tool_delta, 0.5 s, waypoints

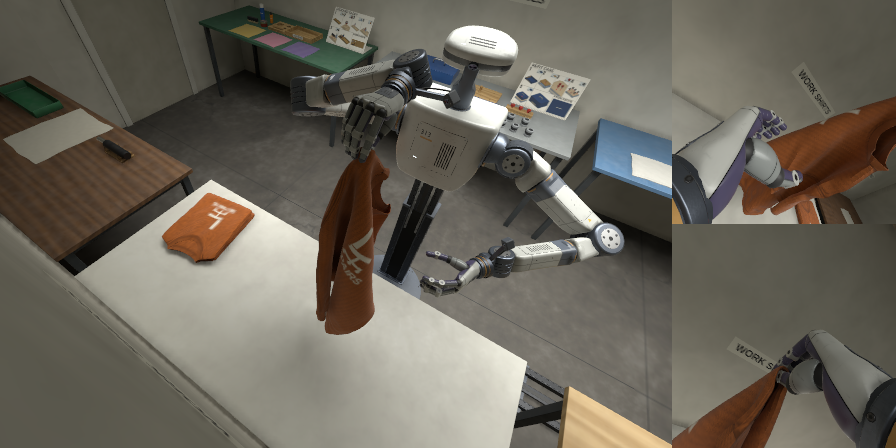R 74 358 464, -38 75 -54, -43 -66 -62, 0, tips 16 41 124, 22 52 126, 4 47 126, -12 47 122, -28 49 110. L 299 689 425, -95 -1 32, 32 1 95, 70, tips 15 -4 124, 21 -90 126, 4 -89 125, -12 -90 121, -28 -92 108. Base. Camera 1183, 5 77 63, 100 -7 0

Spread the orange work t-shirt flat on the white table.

R495538531498483520500t504538478i497476488m501489493r500500500l500500500 L493505537530500500499t500501500i500500499m500500500l500500500 B500500500
